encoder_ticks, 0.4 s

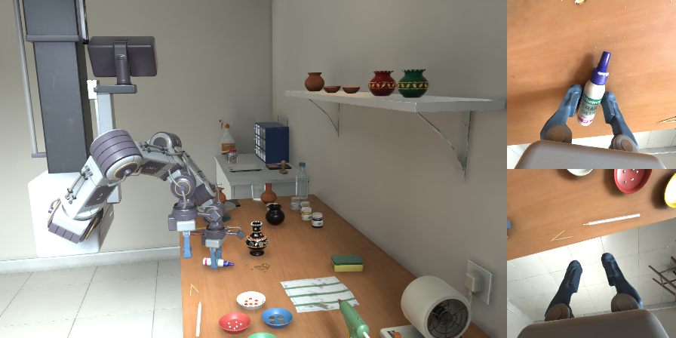R joints 148 36 51 127 63 -35 -7, 311 -191 170, 0 0 -100, 0 -100 0, 30. L joints 124 -14 24 90 15 -33 -9, 408 53 16, 0 0 -100, -44 -90 0, 30. Torso joints 362. Base. Camera 302 -1251 611, 18 96 -21, 98 -18 -1
3728,2456,2630,3489,2767,1646,1971,30,3461,1889,2316,3073,2213,1672,1941,30,362,0,0,2048

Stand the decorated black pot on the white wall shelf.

3727,2455,2630,3489,2767,1646,1971,30,3561,1927,2341,3137,2212,1677,1953,72,362,0,0,2048
